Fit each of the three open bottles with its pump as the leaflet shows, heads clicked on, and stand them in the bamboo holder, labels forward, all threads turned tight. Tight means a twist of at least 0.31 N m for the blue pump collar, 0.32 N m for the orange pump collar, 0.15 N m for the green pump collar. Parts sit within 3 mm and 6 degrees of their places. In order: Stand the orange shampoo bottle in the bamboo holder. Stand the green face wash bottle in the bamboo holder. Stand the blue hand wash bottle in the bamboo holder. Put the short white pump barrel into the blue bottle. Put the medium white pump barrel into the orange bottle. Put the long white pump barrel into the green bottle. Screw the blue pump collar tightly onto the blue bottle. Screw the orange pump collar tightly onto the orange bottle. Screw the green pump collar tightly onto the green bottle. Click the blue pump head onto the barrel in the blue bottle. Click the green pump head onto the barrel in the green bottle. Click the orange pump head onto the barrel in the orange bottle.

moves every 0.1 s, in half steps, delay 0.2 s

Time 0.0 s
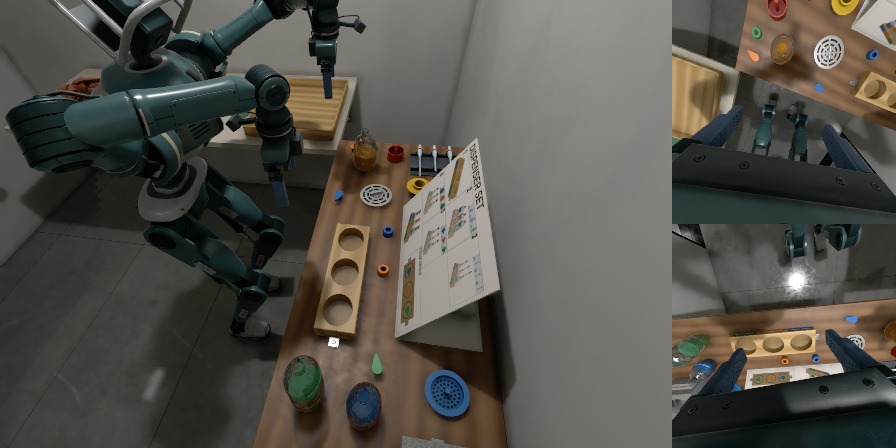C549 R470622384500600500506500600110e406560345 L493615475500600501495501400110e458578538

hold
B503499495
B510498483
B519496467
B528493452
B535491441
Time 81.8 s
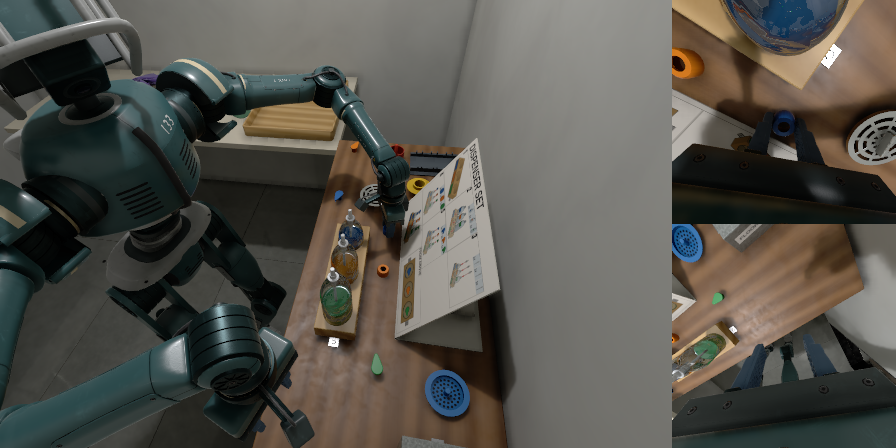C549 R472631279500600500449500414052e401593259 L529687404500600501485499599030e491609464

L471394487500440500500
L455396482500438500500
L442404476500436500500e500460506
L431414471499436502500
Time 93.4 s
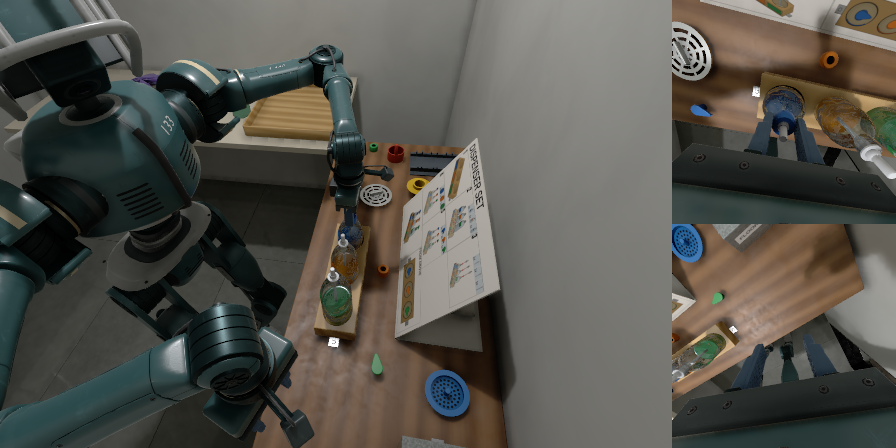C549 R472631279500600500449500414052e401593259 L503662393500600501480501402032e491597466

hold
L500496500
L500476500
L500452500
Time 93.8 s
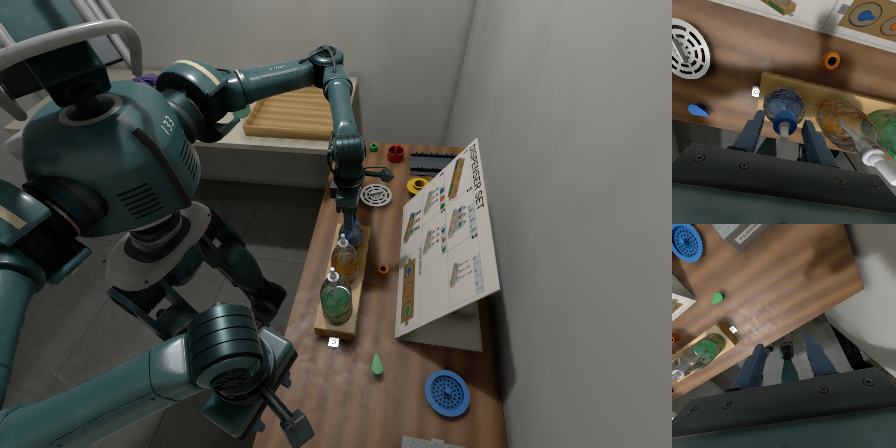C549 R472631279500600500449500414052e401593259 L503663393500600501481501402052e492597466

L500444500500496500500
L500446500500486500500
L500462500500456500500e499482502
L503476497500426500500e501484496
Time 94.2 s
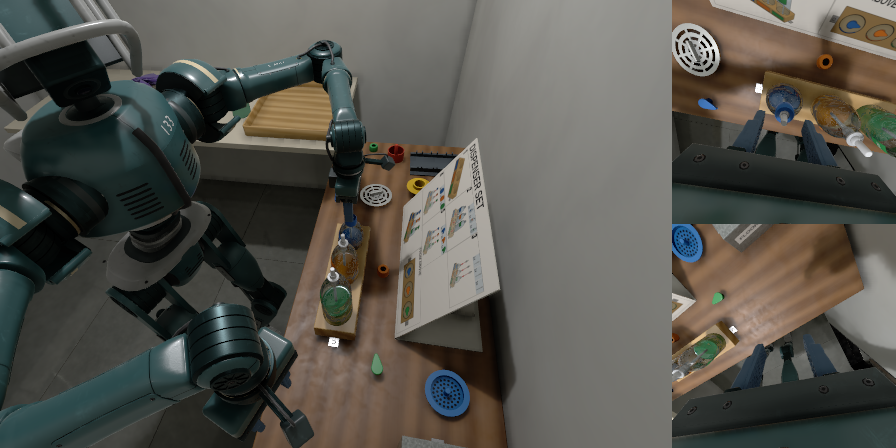C549 R472631279500600500449500414052e401593259 L503653393500600501483501401052e491595466

L507482492500410500500e503486489
L513478485500402500500
L522476477500400500500
L525482472500400500500
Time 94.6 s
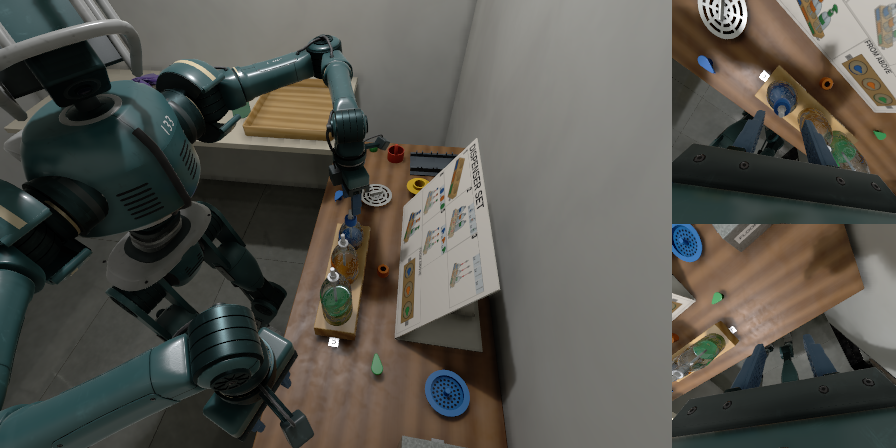C549 R472631279500600500449500414052e401594259 L504647392500600501539501408052e491591466

L531490466498400499500
L535500460498400499500
L537514459500400500500e514494452
L537526459500398500500
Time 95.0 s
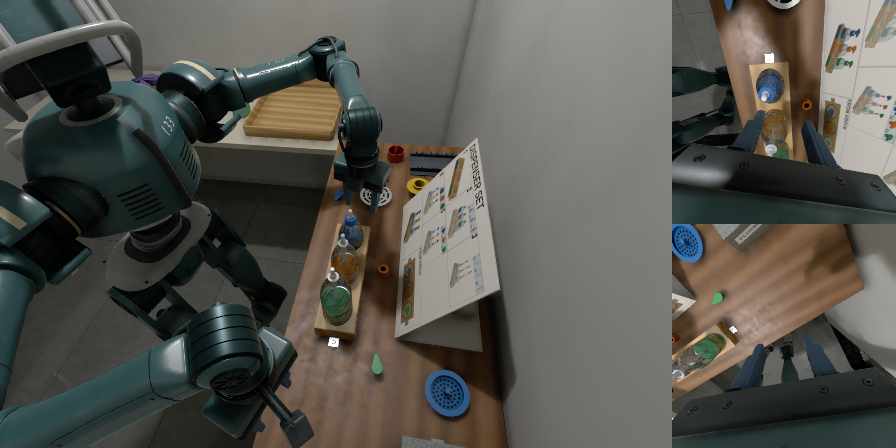C549 R472631279500600500449500414052e401594259 L511644385500600501592500461052e494589459

L534540462501400498500
L531556466501400498500
L525566472499400498500
L519574479499400498500
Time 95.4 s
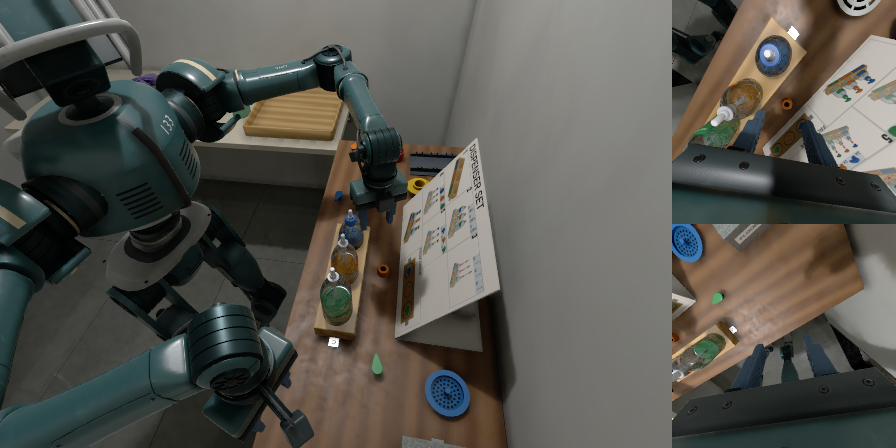C549 R472631279500600500449500414052e401593259 L518651377499600502593500536052e497590448

L513580485498400499500
L509580490498406499500
L506562495500430500500
L502540499501456498500
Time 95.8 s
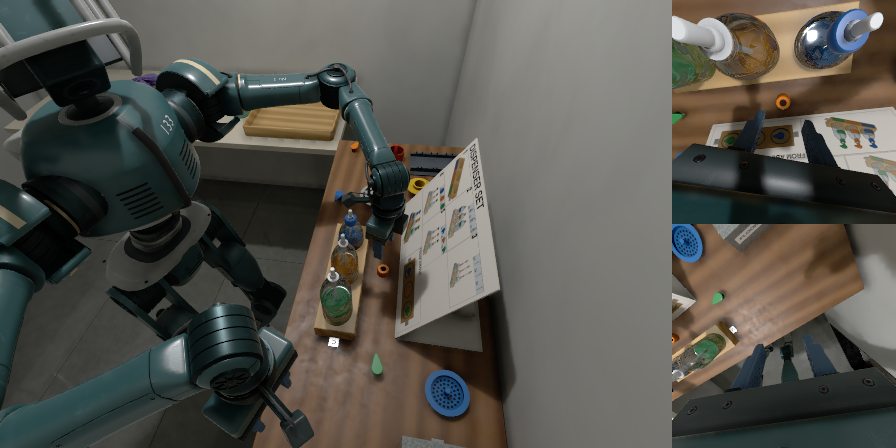C549 R472631279500600500449500414052e401593259 L522668372499600501543499590052e498598442

L501528498501468498500
L501524498500474500500
L500516500500484500500
hold
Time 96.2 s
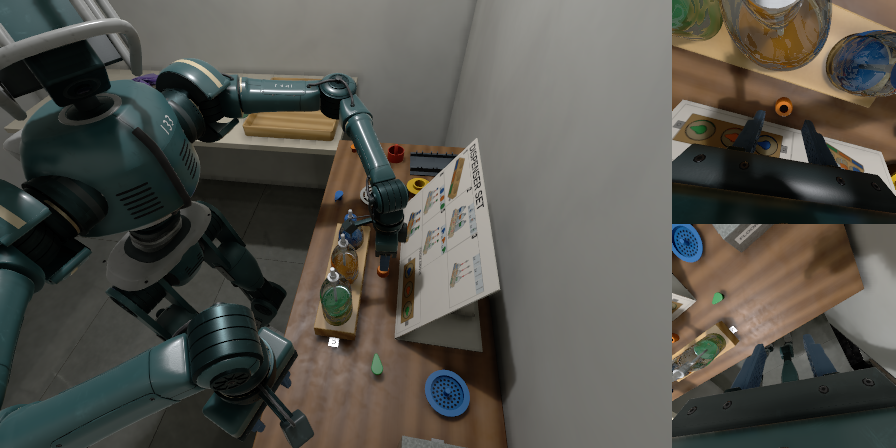C549 R472631279500600500449500414052e401593259 L523677372500600501509499600052e498603439

hold
hold
hold
L500516500
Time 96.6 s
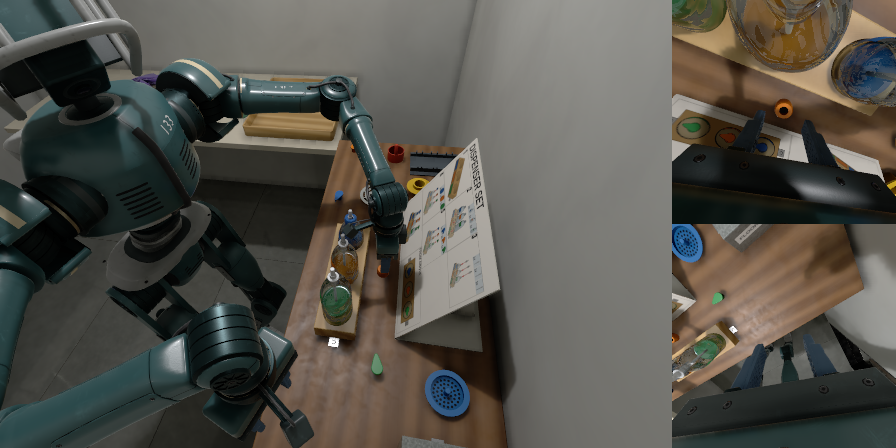C549 R472631279500600500449500414052e401593259 L523678372500600501505499600052e498604439

L501534498
L501540498
L500540500e498512493
L498536499498500499500
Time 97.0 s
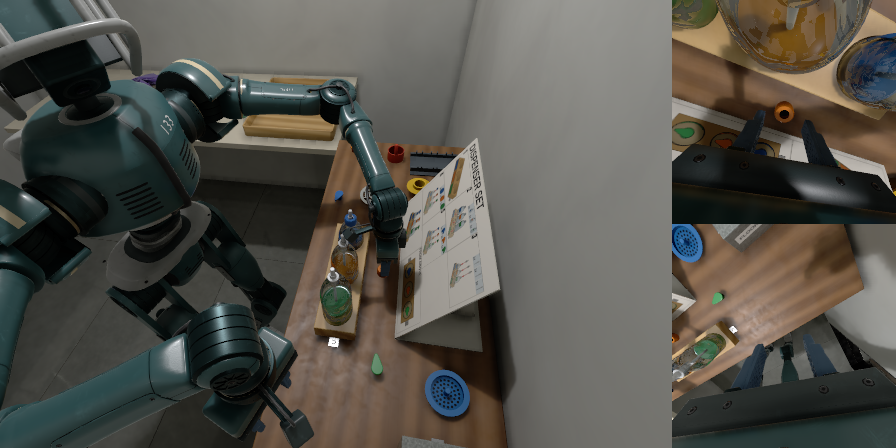C549 R472631279500600500449500414052e401593259 L523683372500600501505499600052e498606438

L498530499
L500518500
hold
hold
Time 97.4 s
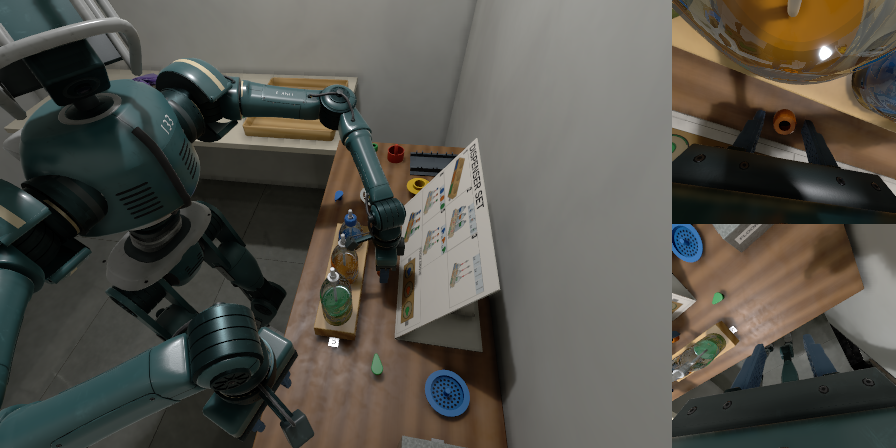C549 R472631279500600500449500414052e401593259 L522690371500600501505499600052e497609437

L499500502500500500474
hold
hold
hold
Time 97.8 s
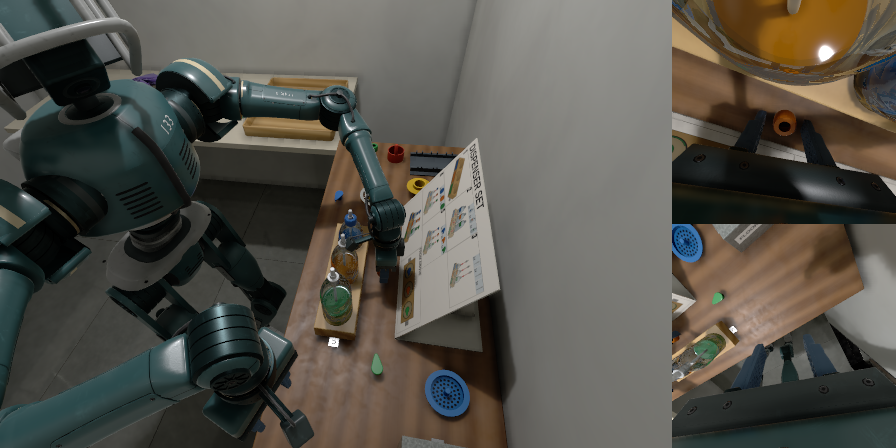C549 R472631279500600500449500414052e401593259 L522691372500600501505499600045e497609437

hold
hold
L500500500500500500494
hold
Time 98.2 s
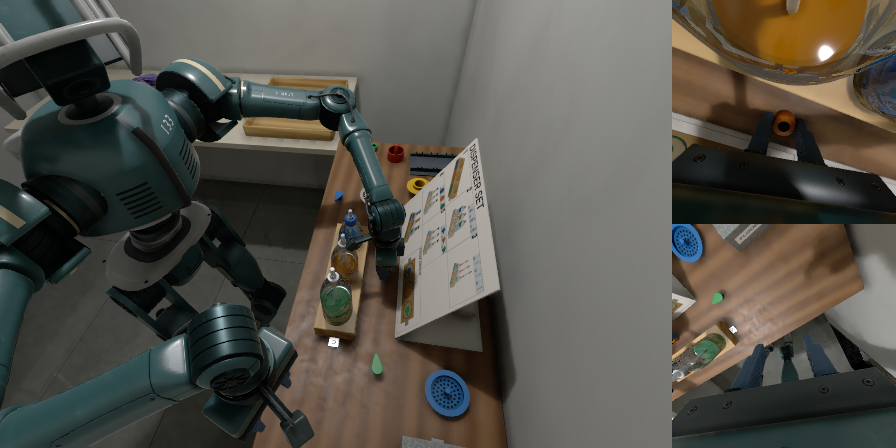C549 R472631279500600500449500414052e401593259 L522691372500600501505499600030e497609437

hold
hold
hold
L500468500500496500500
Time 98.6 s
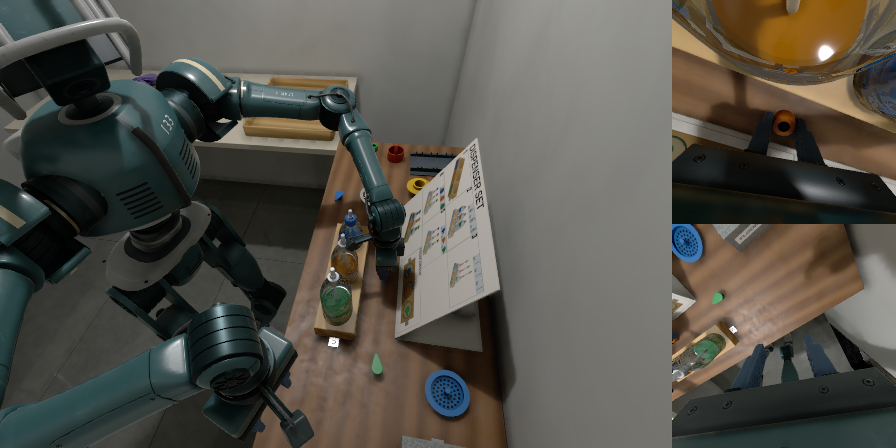C549 R472631279500600500449500414052e401593259 L522691372500600501505499600030e497609437

L498434499500486500500
L494402498500466500500
L488382498500448500500
L480374498501440502500
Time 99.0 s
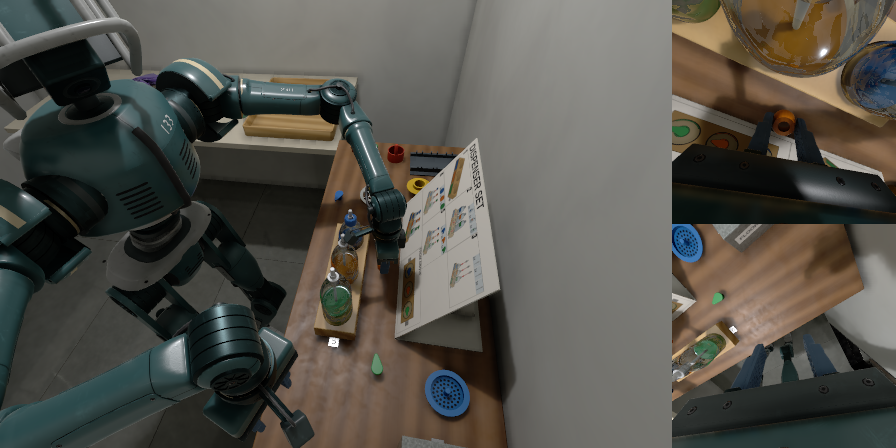C549 R472631279500600500449500414052e401593259 L522681372500600500497500600030e498606439

L468378496501440502500
L452384494500438500500e497442510
L438394490500438500500e495440503
L426420488501442502500e496458501
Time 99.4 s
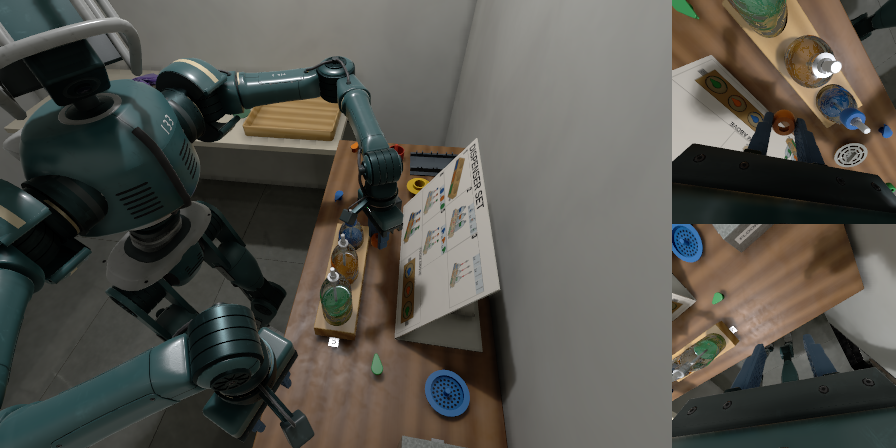C549 R472631279500600500449500414052e401593259 L517654371500600501453500588030e498594442

L420450488501448502500e497472495
L440486490500460500500
L468512495500472500500
L488518498499486502500
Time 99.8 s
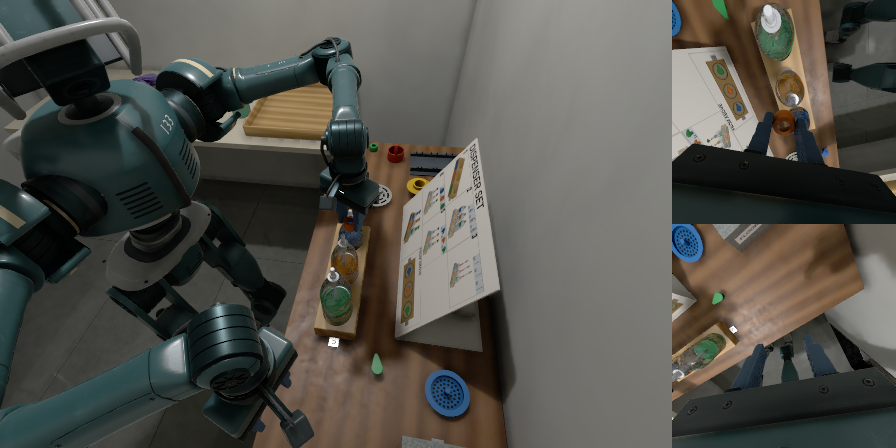C549 R472631279500600500449500414052e401593259 L501638368501600501421500562030e497584443

hold
hold
hold
L501500498
